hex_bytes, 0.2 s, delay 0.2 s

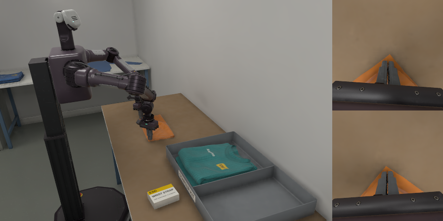R -141 824 1461, 0 100 0, -86 0 51, 2. L -223 824 1773, 0 100 0, 50 0 86, 3. Base. Camera 1645, -2 40 92, 100 5 0

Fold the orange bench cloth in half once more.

83E82E81980F81B7FEF958327C681880B80F804F8C800800800
